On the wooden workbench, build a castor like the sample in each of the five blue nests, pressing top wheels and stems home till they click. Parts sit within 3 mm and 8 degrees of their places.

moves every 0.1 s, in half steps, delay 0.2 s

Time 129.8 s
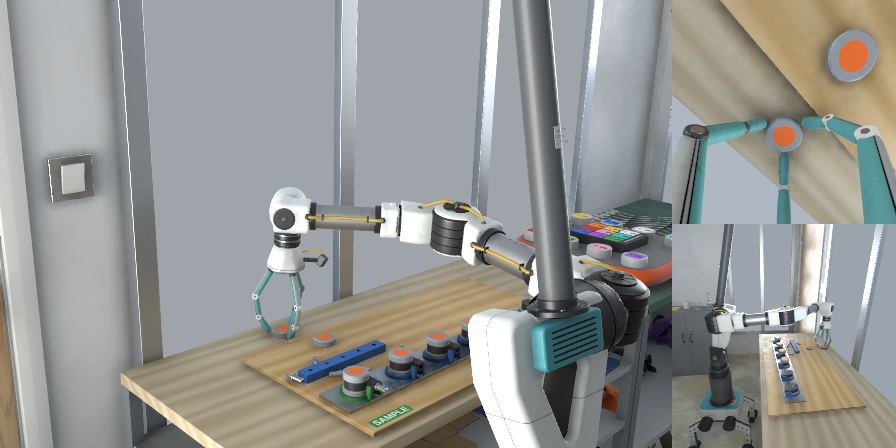C516 R472683660495600500451498413052t500468700i528516700m472516699e564613631

R499498497t500505500i495497500m504498500
Rt500509497i488493496m511493497
R499492497t500527491i465480486m534480487
R500464496t500543481i447469470m553469471
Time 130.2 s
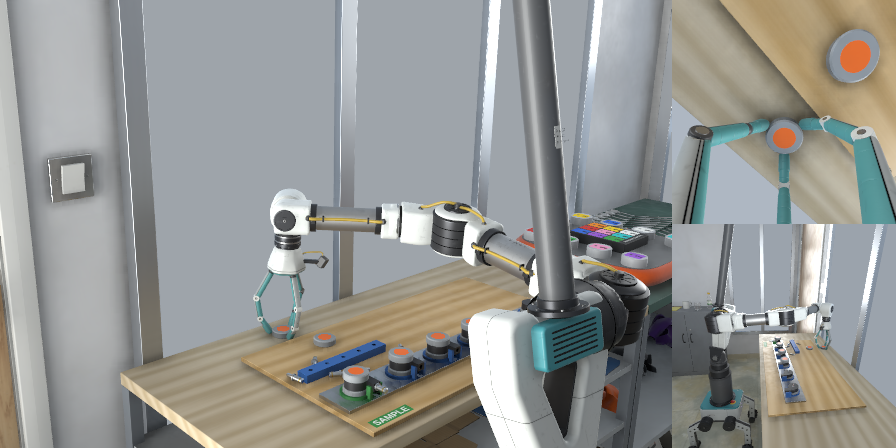C516 R472683660495600500451498413045t500472700i525514700m474515700e564613631

R506428496t500547479i443467466m559466466e495466491
R528404497t500545480i443467466m558465465e522450504
R558402498t500543482
R595432500m558463465
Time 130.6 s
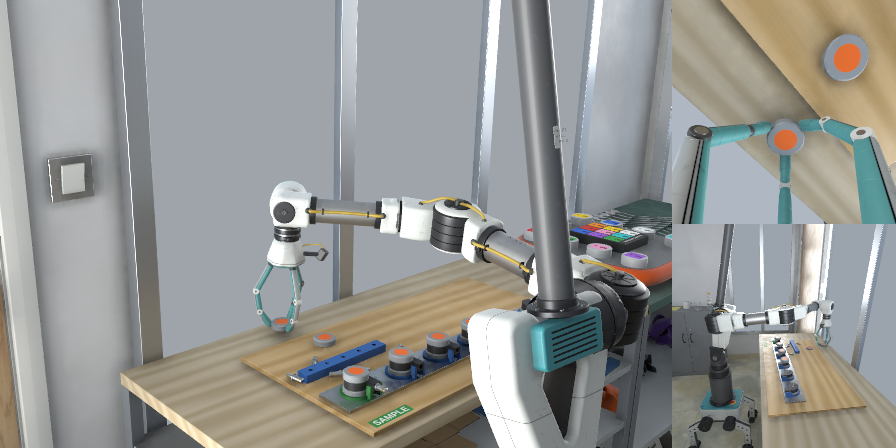C516 R474672660495600501451498413041t500476697i523514699m475517699e565608631

R623464500498498499500i442467466
R641488500e646496561
R646494499e651498550
R645496497500498500500e650500539
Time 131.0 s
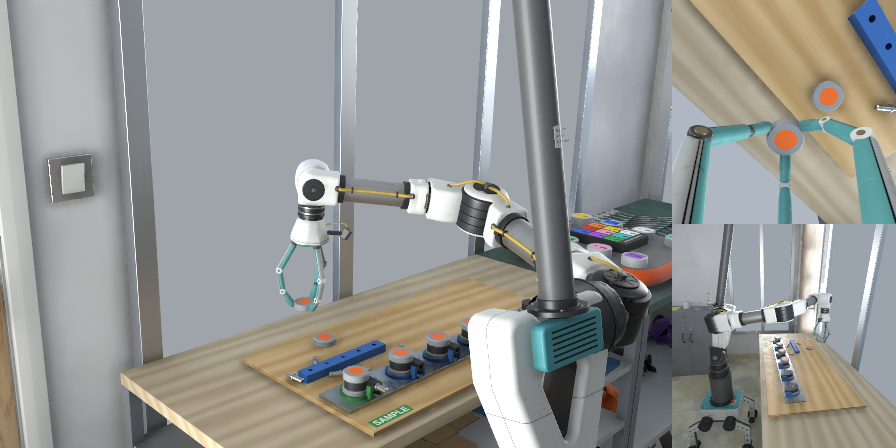C516 R494666661494600500452498412041t500476697i523514699m475516699e585603640

R643498496e646506528
R643498496498496499500e641512519
R644498499t500540484i439479467m559463466e639512509
R644496499t500526489i456484475m540477475e634510501
